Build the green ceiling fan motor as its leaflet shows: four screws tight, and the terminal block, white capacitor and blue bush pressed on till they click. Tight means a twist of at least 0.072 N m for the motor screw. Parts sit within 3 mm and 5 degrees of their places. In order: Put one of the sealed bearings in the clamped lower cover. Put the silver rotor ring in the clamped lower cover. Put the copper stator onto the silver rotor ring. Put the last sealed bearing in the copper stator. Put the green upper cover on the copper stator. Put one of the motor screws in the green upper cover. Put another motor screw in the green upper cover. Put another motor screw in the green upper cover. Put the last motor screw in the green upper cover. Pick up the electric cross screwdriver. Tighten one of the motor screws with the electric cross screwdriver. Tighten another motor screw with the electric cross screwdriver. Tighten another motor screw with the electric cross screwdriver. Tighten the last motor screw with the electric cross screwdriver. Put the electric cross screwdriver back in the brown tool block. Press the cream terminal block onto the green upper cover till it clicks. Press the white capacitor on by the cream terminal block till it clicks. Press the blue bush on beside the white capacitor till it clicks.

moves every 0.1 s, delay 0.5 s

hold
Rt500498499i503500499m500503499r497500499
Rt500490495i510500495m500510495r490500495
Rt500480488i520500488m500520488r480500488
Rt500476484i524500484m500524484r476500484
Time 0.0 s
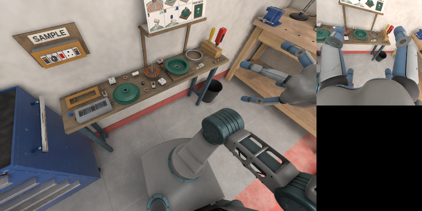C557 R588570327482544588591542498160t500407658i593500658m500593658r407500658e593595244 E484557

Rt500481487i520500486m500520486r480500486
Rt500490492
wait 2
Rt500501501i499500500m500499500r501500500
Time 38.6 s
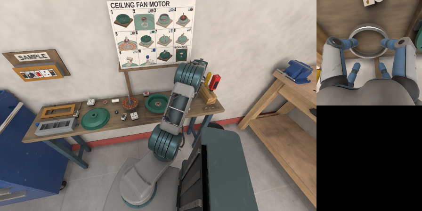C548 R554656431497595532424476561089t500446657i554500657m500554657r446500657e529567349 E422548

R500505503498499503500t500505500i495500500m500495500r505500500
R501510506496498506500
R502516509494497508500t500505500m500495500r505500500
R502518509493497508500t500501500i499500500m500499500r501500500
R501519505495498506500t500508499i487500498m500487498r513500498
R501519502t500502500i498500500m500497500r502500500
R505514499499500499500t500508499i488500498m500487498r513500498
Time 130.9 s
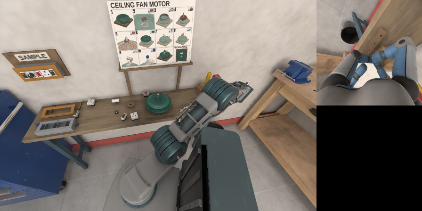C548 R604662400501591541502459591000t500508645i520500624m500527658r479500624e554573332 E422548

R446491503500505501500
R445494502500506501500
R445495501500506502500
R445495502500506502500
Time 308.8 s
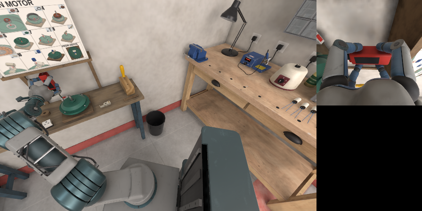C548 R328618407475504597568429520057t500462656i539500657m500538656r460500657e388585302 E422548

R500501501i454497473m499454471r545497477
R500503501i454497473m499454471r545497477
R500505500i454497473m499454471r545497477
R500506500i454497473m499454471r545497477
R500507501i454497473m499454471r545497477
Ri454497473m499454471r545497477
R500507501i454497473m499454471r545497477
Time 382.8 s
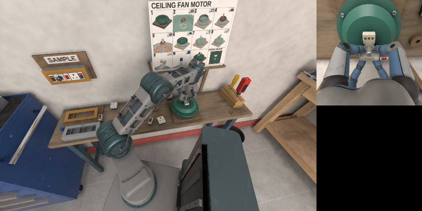C548 R546646405497597522420484558036t500472656i528500656m500528656r472500656e498574342 E422548

Rt500519491i472496485r528496485
Ri472496485r528496485
Ri472496485r528496485
Rt500513495i480497491m500482492r520497491
Rt500504499i494499498m500495498r506499498
Rt500499500i501500500m500501500r499500500
Rt500497500i503500500m500503500r497500500
Rt500495500i505500500m500505500r494500500
Rt500490500i510500500m500510500r489500500
Rt500489501i512500501m500512501r488500501
Rt500493501i507500501m500507501r493500501
Rt500498501i502500501r498500501
hold
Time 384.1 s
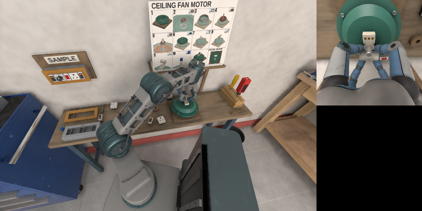C548 R546646406497597522420484558042t500469656i531500656m500530656r470500657e498574342 E422548

hold
hold
R500498500501500500500t500501500i499500500r502500500
R500487499504500501500t500505500i495500500m500496500r506500500
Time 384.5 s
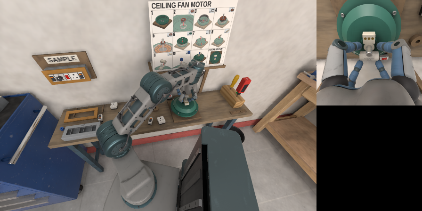C548 R546646406497597522420484558063t500459658i540500657m500541657r459500658e498574342 E422548

R500475497507500501500t500505500
R495468492510500502500t500505500i495500500m500496500r505500500
R487468488511499502500t500503500i497500500m500496500
R472479481507497502500t500502499i497500499r504500498
R459491475502496501500t500509497i487500496m500487496r514500495
R451498472499496500500t500503499i496500499m500497499r505500499
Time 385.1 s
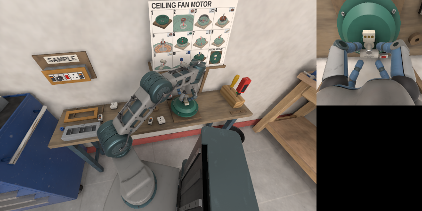C548 R546642405496597526420482557058t500462658i538500657m500539657r462500658e498573341 E422548

R451499470499496499500t500507498i490500497m500490497r510500497
R451499470499496499500t500496502i506500502m500504502r493500503
R451499471499496499500
R451499471498496499500
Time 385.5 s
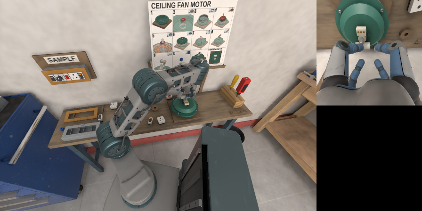C548 R538632400494593537419474553049t500466657i534500657m500535657r467500657e493565333 E422548

R452498471498496499500m500503501e460483469
R452498471498496499500t500499500r498500500e460483471
R452499472498496499500e461486470
R450499473498496499500e462490469
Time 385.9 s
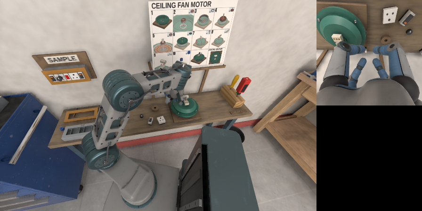C548 R518631388493593536416475548039t500470656i528500656m500529656r473500656e475558319 E422548

R450499474499496499500e464493467
R449500476499496500500
R448500478499496500500
R447500479498496500500
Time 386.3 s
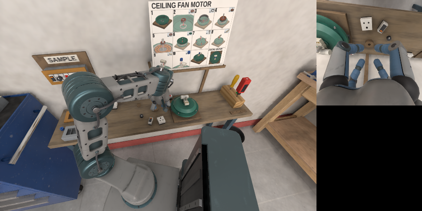C548 R497631375493594535413477544047t500467658i533500657m500533657r467500658e458551305 E422548

R447500481498496500500
R447500484499496500500
R446501486499496500500
R445501488499495500500
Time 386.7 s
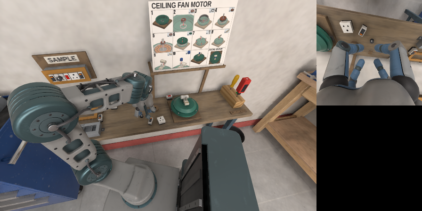C548 R476631365492594534411479539047t500467657i533500657m500533657r467500657e442548291 E422548

R445501489499495500500
R444501491500496500500
R444502493500496500500
R444502496500496501500
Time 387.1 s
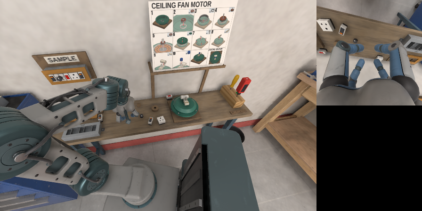C548 R454631357491594532408480535047t500467657i533500657m500533657r467500657e435548275 E422548

R444502498499496501500
R444502500500496501500
R444503501500495501500
R444503503500495501500
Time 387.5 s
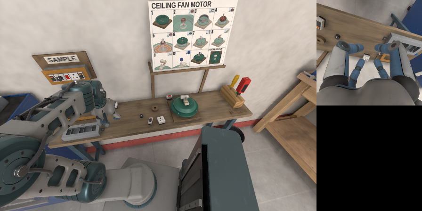C548 R431632353490595531406481529047t500467657i533500657m500533657r467500657e437549265 E422548

R444503504500496501500
R444503505500496502500
R444502505500496502500
R445502505500496501500
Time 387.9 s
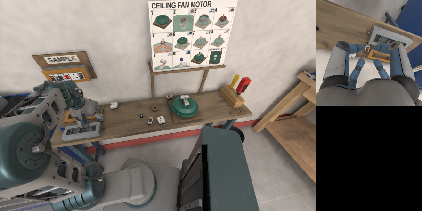C548 R407633352488595530405480524047t500467657i533500657m500533657r467500657e439548268 E422548

R445503505500496501500
R444504505500496502500
R446506505500495502500
R453517504500495502500
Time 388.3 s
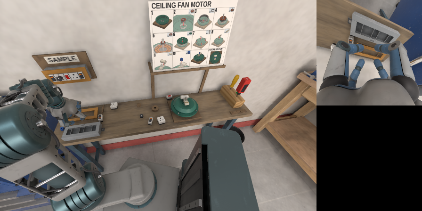C548 R384634354485595528404480519047t500467657i533500657m500533657r467500657e433549277 E422548

R463529504500495502500
R478533503500496502500e482516510
R492529502500497501500e490511506
R500521500501498501500
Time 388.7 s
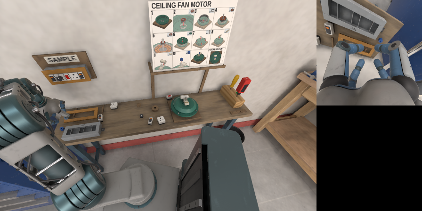C548 R360635355483595527403479514047t500467657i533500657m500533657r467500657e421553287 E422548

R502514501
R502507501500499501500
hold
hold
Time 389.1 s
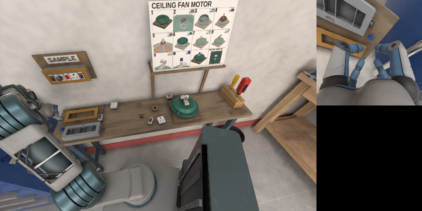C548 R347647356481595525403478508047t500467657i533500657m500533657r467500657e411560294 E422548

hold
hold
hold
hold
